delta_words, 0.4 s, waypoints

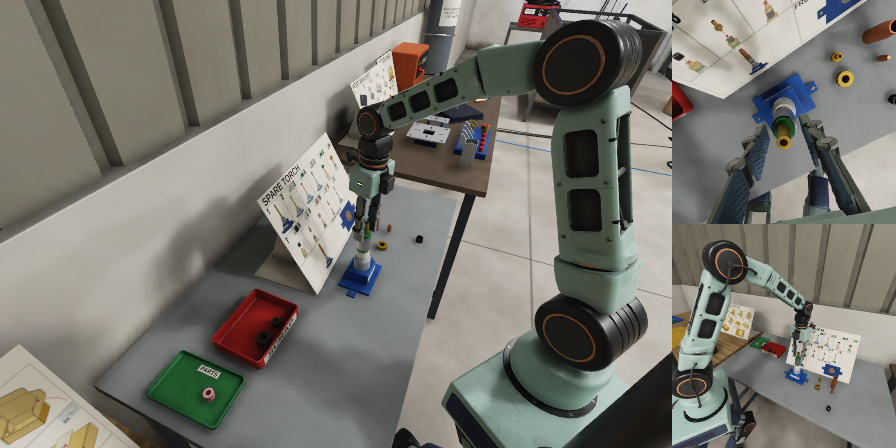R 92 546 675, -1 100 0, 62 0 78, 43. Base. Camera 721, 2 62 78, 100 -3 0

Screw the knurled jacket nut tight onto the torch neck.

R right 2 up 47 away 3 tipaway 0 B500500500
